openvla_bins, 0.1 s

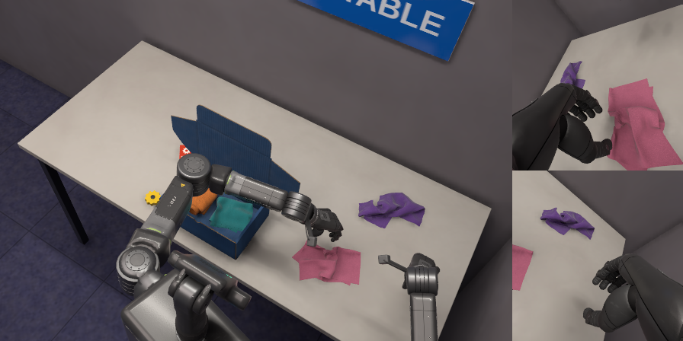R 436 305 1437, -4 59 81, 53 -67 52, 40, tips 15 19 124, 21 74 125, 4 74 125, -12 75 122, -28 77 110. L 210 213 1568, -4 60 80, -97 16 -16, 44, tips 15 -17 124, 21 -76 126, 4 -77 125, -13 -78 122, -28 -79 109. Base. Camera 2297, 4 -59 -81

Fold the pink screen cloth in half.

121 122 140 128 125 124 103 128 129 128 128 128 128 128 128 128 128 127 128 128 127 128 125 128 130 129 122 120 112 128 127 128 128 129 128 128 129 128 128 129 128 128 129 128 128 128 128
